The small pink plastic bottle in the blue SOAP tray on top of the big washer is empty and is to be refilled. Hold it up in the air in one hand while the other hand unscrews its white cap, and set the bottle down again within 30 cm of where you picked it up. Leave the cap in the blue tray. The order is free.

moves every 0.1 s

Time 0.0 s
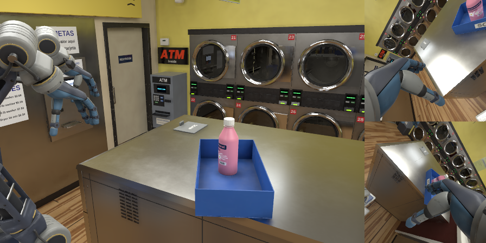C517 R435551412500600500553500585081t513490603i518589604m503590605r489590602e375566402 L416551494500600500448500415080t513510603i518411604m503411605r489410602e340559465

R499499499t500501500i500499500m500499500r500499500 L499499499
R502499502501502500500t500512501i500488501m500488500r500488500 L504501500499500498500
R506499507502506500500t500511501i500486501 L511504501498500496500
R510498512503510500500t500513501i500488501m500488500r500489500 L520508502497499494500
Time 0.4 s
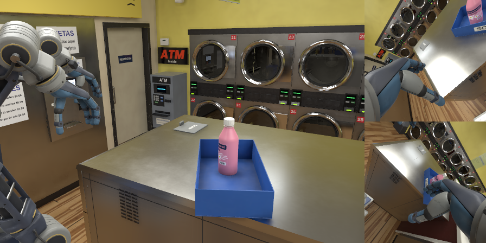C517 R437551414499600502558499582066t513500604i518577605m503579605r489579602e374566403 L420553494504600498448500415080t513510603i518411604m503411605r489410602e341559466

R513497515505513500500t500505500i500496500m500495500 L527511503496499492500
R515497518506516500500t500505500i500497500m500495500r500495500 L532513505495499490500
R517497520506518500500t500510500i500494500 L536514505494499488500
R518497521506518500500t500501500i500501500m500499500 L539515506494498488500
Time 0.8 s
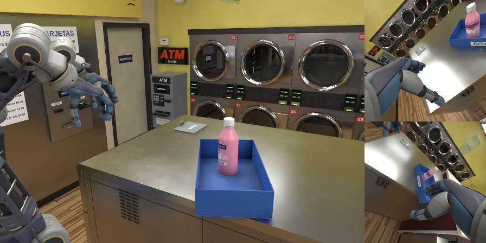C517 R445550423501600510576493565052t513508605i518571606m503574605r490574602e373565408 L435559496519598490449501414080t513510603i518411604m503411605r489410602e344559470

R518496521506518500500t501513500i500494500m500496500 L541516506494498488500
R518496521506518500500t500497500i500502500m500499500 L542516506494499487500
R518496521506518500500 L541517506494499486500
R517496520506518500500m500501500 L541517506493498486500
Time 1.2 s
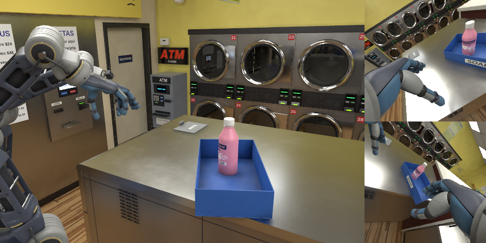C517 R453549432504598518590489542052t513508605i518572606m503572605r490573602e372563415 L454566499537591482452502412080t513510603i518411604m503411605r489410602e349560476

R517497520506518500500 L542517506493498486500
R517497521506518500500 L542517506493498486500
R517496521506518500500 L542517506493498486500
R517496520506518499500 L541517506494499485500
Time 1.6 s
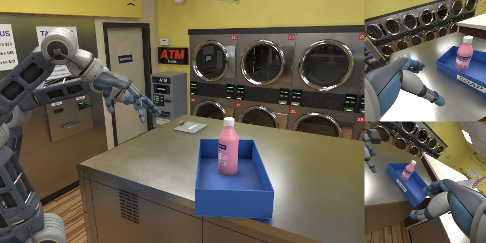C517 R461547442510596525598486515054t513506605i518573606m503573605r490573602e372562421 L473573502555580474455502411080t513510603i518411604m503411605r489410602e356562483

R517497520506518499500 L541517506494499485500
R517497521506518500500 L540516506493498486500
R517496521506518500500 L540517505493498486500
R516496520507518500500 L539516505493498486500
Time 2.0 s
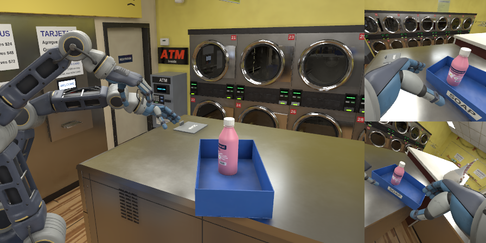C517 R469546451517594529598486487054t513506605i518573606m503573605r490573602e375560427 L492580504570563468457502410080t513510603i518411604m503411605r489410602e365566489

R516497520507518500500 L537515504493498486500
R517497521506518500500 L535515503494498487500
R516496521506518500500 L534514503494498488500
R516496520506519500500 L532513502495499488500
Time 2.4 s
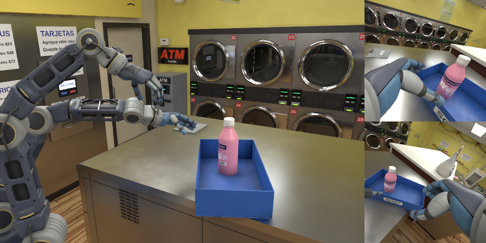C517 R477545461525591532591489460054t513506605i518573606m503573605r490573602e382559433 L508586506581546465460501408080t513510603i518411604m503411605r489410602e376571491

R516497520506519500500 L530512501495499489500
R516497521506518499500 L527511500496499491500
R516497521506518499500 L524509499496498492500
R515497520506517500500 L520507497497499493500
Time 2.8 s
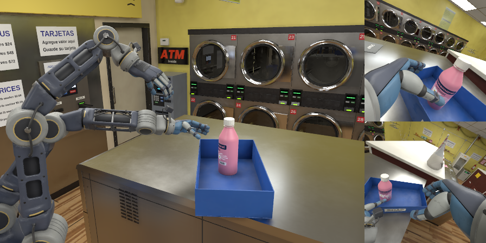C517 R485544470535588531576493436054t513506605i518573606m503573605r490573602e393559437 L520591506587533463461500408080t513510603i518411604m503411605r489410602e387577488

R514497518506516500500 L517506497498499495500
R512497515505513500500 L512504498e512510499
R508498512503509500500 L507502497
R504498507502505500500 L502499499500500499500
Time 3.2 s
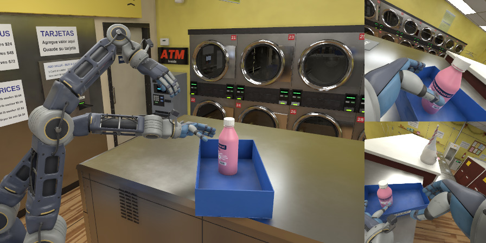C517 R490543477540587530564497423054t513506605i518573606m503573605r490573602e407560443 L525593505588530464462500408080t513510603i518411604m503411605r489410602e392581487

L500499498
R499499499
hold
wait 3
R497498498 L497498499
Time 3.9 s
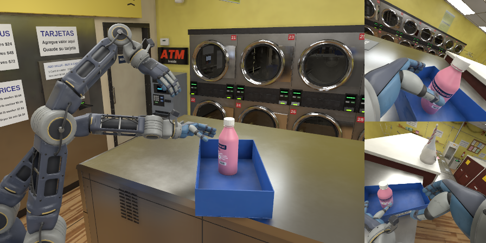C517 R491543477540586530564498423054t513506605i518573606m503573605r490573602e409560443 L525593505588529463462500408080t513510603i518411604m503411605r489410602e393581486

hold
L498498498
hold
hold
L506502496
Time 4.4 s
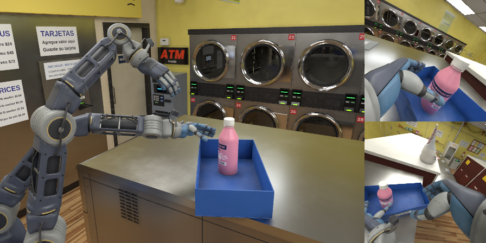C517 R490543477540586530564498423054t513506605i518573606m503573605r490573602e408560443 L525593505588529463462500408080t513510603i518411604m503411605r489410602e392581486

L515505492
L523509489
L526509487
L526508487
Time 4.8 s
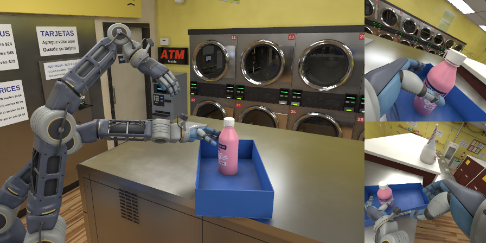C517 R490543477540586530564498423054t513506605i518573606m503573605r490573602e408560443 L532596502588529463462500408080t513510603i518411604m503411605r489410602e401589486

L523506489
L517505492
L510503494
L504501497
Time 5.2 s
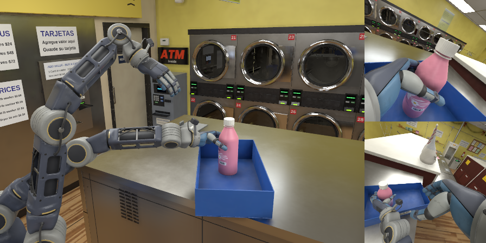C517 R490543477540586530564498423054t513506605i518573606m503573605r490573602e408560443 L542599498588529463462500408080t513510603i518411604m503411605r489410602e410600485

hold
hold
hold
L499498499t500489501i500511501m500512500r500512500
Li500512501
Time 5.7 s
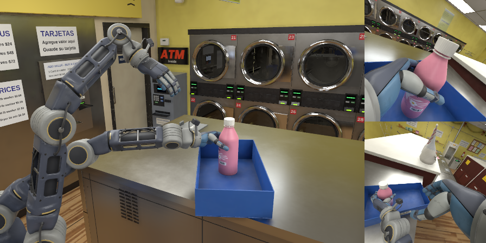C517 R490543477540586530564498423054t513506605i518573606m503573605r490573602e408560443 L543599497588529463462500408076t513505604i518417606m503416605r490416602e410601485

Lt500487501i500513501m500512500r500511500
Lt500494500i500503500m500512500r500511500
Lt500493501i500503500m500502500r500505500
Lt501475500i500512501m500505500r500502500
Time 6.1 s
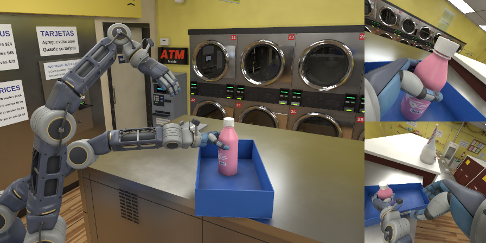C517 R490543477540586530564498423054t513506605i518573606m503573605r490573602e408560443 L543599497588529463462500408066t513502604i518423605m503424606r489424602e410601485

Lt502457494i499521499m500508499r500504500
Lt502454491i499524498m500512498r500506500
Li499526497m500514498
Lr501507500
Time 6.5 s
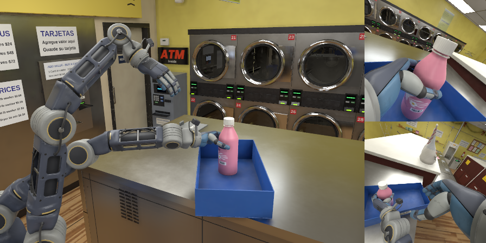C517 R490543477540586530564498423054t513506605i518573606m503573605r490573602e408560443 L543599497588529463462500408062t514498605i517423605m503422605r489422602e410601485

hold
Lt501457491i500526498e500499496
hold
Le501499491
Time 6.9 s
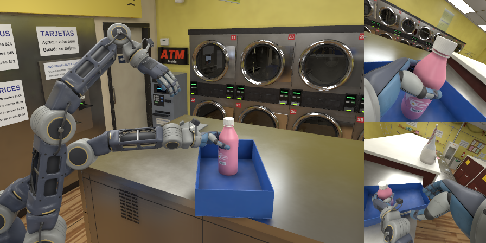C517 R490543477540586530564498423054t513506605i518573606m503573605r490573602e408560443 L543599497588529463462500408062t514498605i517423605m503422605r489422602e410600484

hold
Lt500457491e501499491
hold
Le501500491
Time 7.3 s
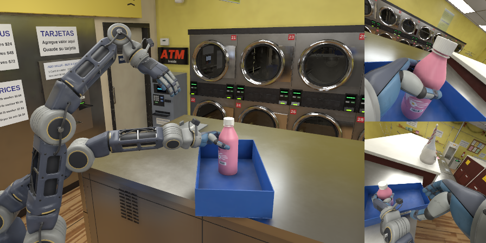C517 R490543477540586530564498423054t513506605i518573606m503573605r490573602e408560443 L543599497588529463462500408062t514498605i517423605m503422605r489422602e411600480

hold
Le502502492
Lt499457491m501515499
L497495499e500500494
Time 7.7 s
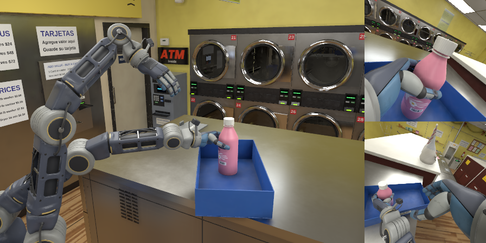C517 R490543477540586530564498423054t513506605i518573606m503573605r490573602e408560443 L543599497588529463462500408062t513498605i518423605m503422605r489422602e411600477

L495488500501501499500e498496497
L491478500502502496500
L484471502504503493500
L477466501507504490500
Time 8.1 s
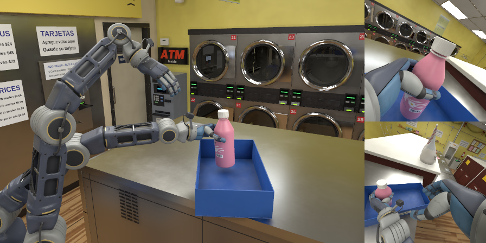C517 R490543477540586530564498423054t513506605i518573606m503573605r490573602e408560443 L538589498589525461459507409062t511497605i518423605m504422606r489422602e407595477

L471465500508505489500
L467467496508505488500t503457491m500514498
L464469494508504487500
L462474489508502488500
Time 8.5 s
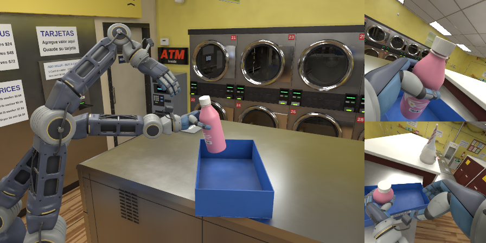C517 R490543477540586530564498423054t513506605i518573606m503573605r490573602e408560443 L524576497590513458456526414062t511497605i518423605m504422606r489422602e393580478

L460480485508499489500
L461487480506497490500t504457491
L464495479505494492500
L471500481504493494500
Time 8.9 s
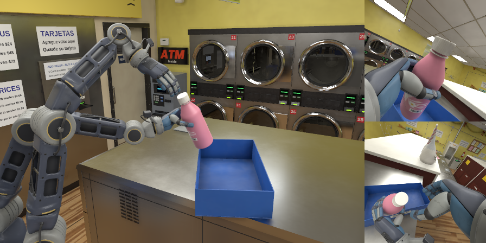C517 R490543477540586530564498423054t513506605i518573606m503573605r490573602e408560443 L508571489593504465466539414062t512497605i518423605m504422606r489422602e379570469

L481501486504495495500
L490500492503498496500
L495499496501499498500
hold
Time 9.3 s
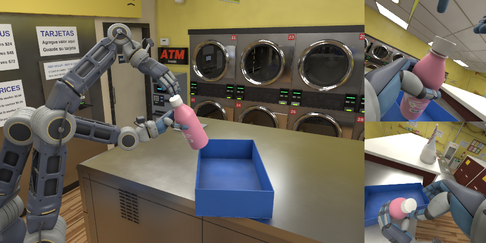C517 R490543477540586530564498423054t513506605i518573606m503573605r490573602e408560443 L505572487595501468471543415062t512497605i518423605m504422606r489422602e375568466

R498499498
Lt504457491
hold
hold
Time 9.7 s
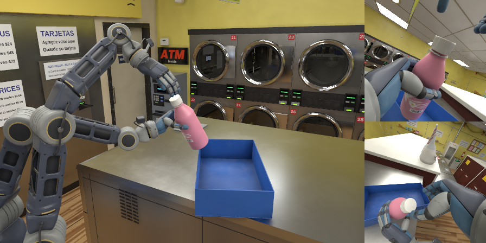C517 R490543476540586530564498423054t513506605i518573606m503573605r490573602e408560443 L505572487595501468471543414062t513497605i518423605m504422606r489422602e375568466

hold
L499499498
hold
L499499499
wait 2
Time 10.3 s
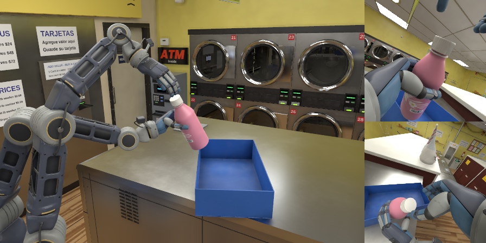C517 R490543476540586530564498423054t513506605i518573606m503573605r490573602e408560443 L505572486595501468471543414062t513497605i518423605m504422606r489422602e376568465

hold
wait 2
R501505503498501500500e504501498
R503511508497502499500
R505517509497502499500
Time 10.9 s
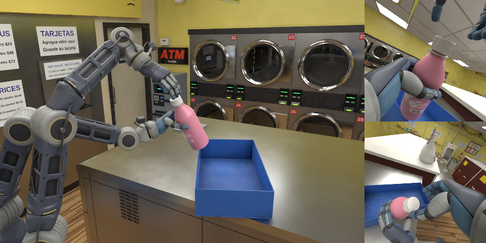C517 R492546479541587527562495422054t513506605i518573606m503573605r490573602e409560443 L505572487595501468471543414062t513497605i518423605m504422606r489422602e376568466

R505518509498501500500
R505515505
R504511503
R501505501
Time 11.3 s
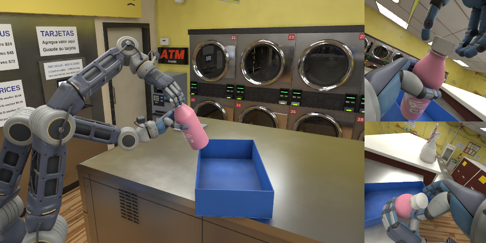C517 R494552481541588526562494421054t513506605i518573606m503573605r490573602e408560443 L505572486595501468471543414062t513497605i518423605m504422606r489422602e376568465

hold
R499499499
hold
Rt500505500i500496500m500494500r500494500
Rt500511500i500490500m500488500r500488500
R499499499t500511500i500490500m500488500r500488500
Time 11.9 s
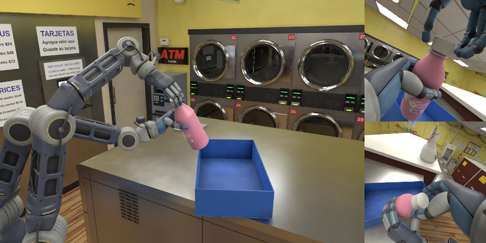C517 R494553481541588526562494421050t513508605i518571606m503570605r490571602e408560443 L505572486595501468471543414062t513497605i518423605m504422606r489422602e376568466

Rt500511500i500489500m500488500r500488500
Rt500510500i500488500m500495500r500495500
Rt500498500i500493500m500500499r500495500
Rt501514497i500492498m500495498r500496500
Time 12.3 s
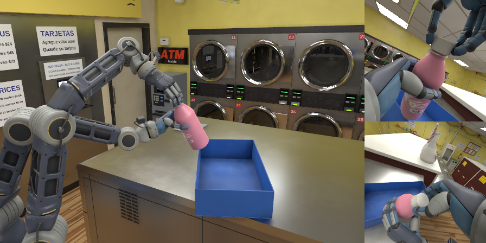C517 R495552481541587526562494421032t512515605i518560607m503560606r490558602e408560443 L505572487595501468471543414062t513497605i518423605m504422606r489422602e376568465

Rt503530490i499485495m500491497
Rt503529491i499487496m500492498
Ri499485496
Rt503528490i499483494m501491497
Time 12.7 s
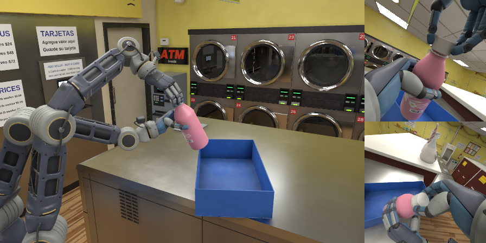C517 R495553481541588526562494422030t513518604i518561605m503560605r490554602e408560443 L505572486595501468471543415062t513497605i518423605m504423606r489422602e376568465

hold
Rm501490497
Rt502527491
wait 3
R499499499498496498500
R499499499496492497500
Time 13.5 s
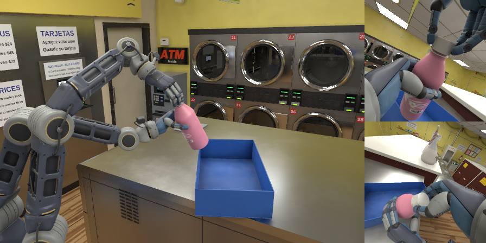C517 R495553482541587526563493423030t513518604i518561605m503560605r490554602e407560442 L505572486595501468471543414062t513497605i518423605m504423606r489422602e376568465

R498499498494488496500
R498499498492484495500t501531488i500481494m501489496
R498499499491480494500t500535485i500478493m501489496
R498499499489476493500t498538483i500476492m501488496
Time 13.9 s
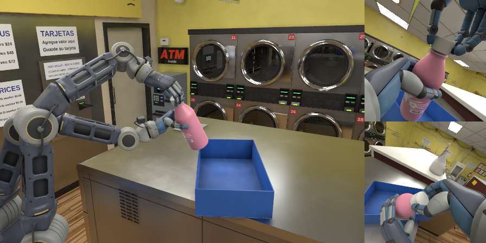C517 R495553481541588525578481440028t519518604i518561605m503558605r490554602e398559440 L505572487595501469471543414061t514497605i517423605m503423605r489423602e376568465

R499498499487471491500m501489496
R499498499485467490500t492537483
R498499499484465489500t488536483i499475491 Lt499458491i500526498r501508501
R498498500484465489500
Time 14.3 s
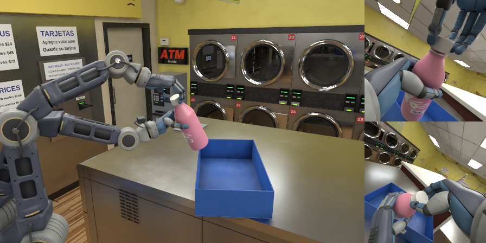C517 R495553481541588525591461486026t526520604i518561605m503556604r490554602e387559437 L505572487595500469472542414061t515497605i517423605m503423605r489423602e376568465

R498498499484465489500t485536483 L499498498501502500500
R499499498484466490500t491533486i499477493m502489496
R499499498484466490500t500534485i499477492m502485494 L498499499
R499499498484465490500t506535485i498477492m501483493 Lr501507500
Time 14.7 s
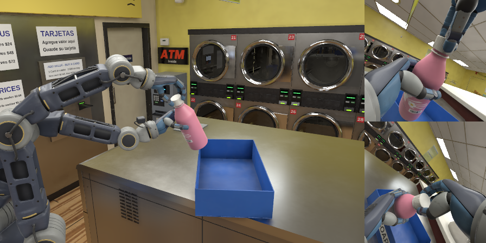C517 R495552481541587526574451546028t504520603i520559605m504562606r489555602e387559432 L505572486595501468471543415061t512498604i518424605m503423605r490423602e376568465

R498499498483464489500t509535485r500495498
R498499499482463489500t510535485m500483494
R498499499481461489500
R499499499480458488500t510536484r500498500
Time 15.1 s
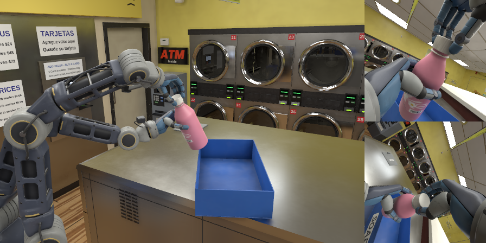C517 R494552481541587526529461587029t507519604i518559605m503561605r489552601e397559433 L505572486595501468471543415061t513498605i518424605m503423605r490423602e376568466

R498499499481460488500t509537484r501500500
R498499499484466490500m501485494r500502501
R498499499489477494500
R498500498495489498500m501486495r500500499
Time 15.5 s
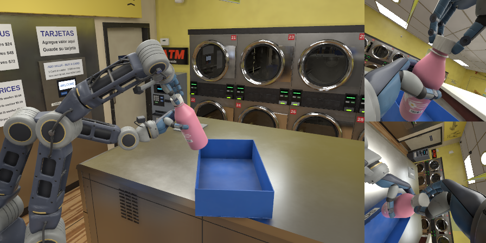C517 R495552481542587526487477596029t511518604i518560605m503560605r489553602e415561440 L505572487595501468470543414061t513498605i518424605m503423605r490423602e376568466

hold
R498499499499499500500t505534486i499479493m500487495r500499499
Rt504527491i499484495m500489496r500499500
Rt504526493i499485496m501490497
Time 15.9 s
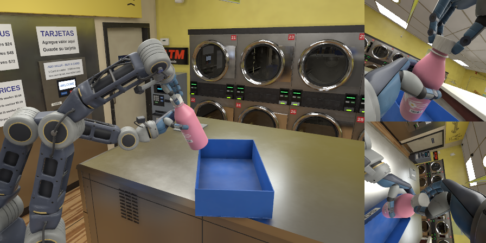C517 R494552481541587526484479596029t511518604i518560605m503560605r490552601e416562440 L505572486595501468470543415061t513498605i518424605m503423605r490423602e375568466

R498499499t502513498i499492499m501495499
Rt499500500i499500500m501500500r500501500
Rt499498499i500502500m500502500r500503500
Rt499497499i500504500m500504500r500505500
Rt500489499i500511500m500512500r500514501
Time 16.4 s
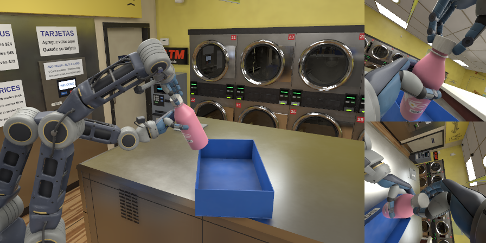C517 R494552481541587526484479596035t511515604i518563606m503562605r490554601e416562440 L505572486595501468470543415061t513498605i518424605m503423605r490423602e376568466

Rt501489500i499513500m500512500
Rt501493501i499507500m500506500r500513501
Rt501499501i499500500r500508500
R498499499504508502500r500505500
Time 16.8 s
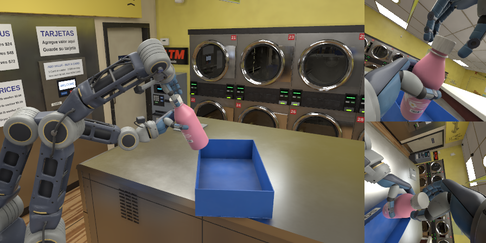C517 R494552481541587526484479596054t512506605i517573606m503572605r490569602e416562440 L505572486595501468471543415061t513498604i518424605m503423605r490423602e376568466

R498499499509520506500t501502500
R498498499515532510500
R498499499519542513500
R498499499520544513500
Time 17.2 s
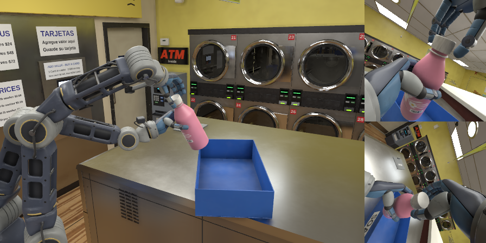C517 R495553481540588526530461587051t513508605i517571606m503571605r490571602e400559435 L505572486595501468471543415061t513498604i518424605m503423605r490423602e376568466

R498498499519540511500e463499490
R498498500518537510500
R498499499516535510500
R498498500515533510500
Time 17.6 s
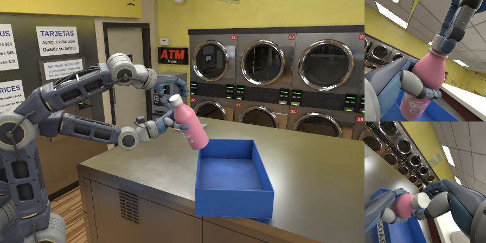C517 R494552481540588526572452550051t513508605i517571606m503571605r490571602e387559432 L505572486595501468471543415061t513498604i518424605m503423605r490423602e376568466

R499498499515533510500
R499499499516533510500
R498499499516534510500
R499499499517536511500
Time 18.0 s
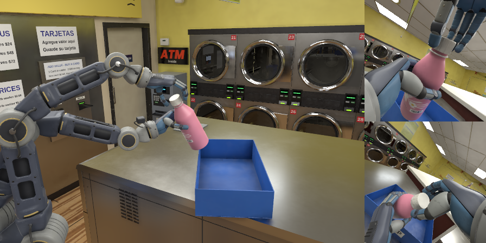C517 R494552482540588526591459500051t513508605i517571606m503571605r490571602e387559436 L505572486595501468471543415061t513498604i518424605m503423605r490423602e376568466

R500499499518540512500
R500498498520543512500
R499498498518539511500
R498499498515532509500
